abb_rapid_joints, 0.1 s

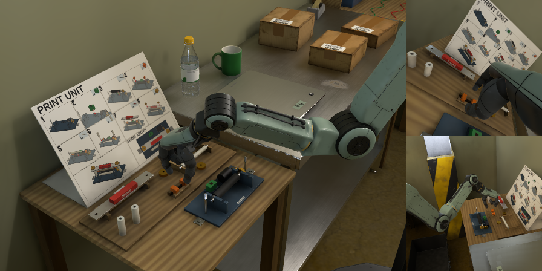R joints 4 22 92 -27 -86 42, 684 -126 40, 1 -1 -100, 62 -78 1, 25, tips 19 25 148, 20 86 150, 8 53 89, -13 49 80. Torso joints 718. Base. Camera 815 840 813, -17 -81 -56, -98 22 -2
MoveAbsJ [4.5,21.5,91.7,-26.7,-86.1,42.3], vmax, fine, tool0;
g_MoveTo 24.9;
Set_thumb [19.4,25.3,148.5];
Set_index [19.5,86.2,149.7];
Set_middle [7.8,52.5,89.5];
Set_ring [-13.3,48.6,79.8];
Set_torso [718.0];
Set_base [0.0,0.0,0.0];

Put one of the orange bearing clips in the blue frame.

MoveAbsJ [4.6,22.4,90.3,-26.5,-85.6,42.6], vmax, fine, tool0;
g_MoveTo 25.6;
Set_thumb [19.5,25.2,148.5];
Set_index [18.8,86.9,150.0];
Set_middle [7.7,52.5,89.6];
Set_ring [-13.3,49.0,79.6];
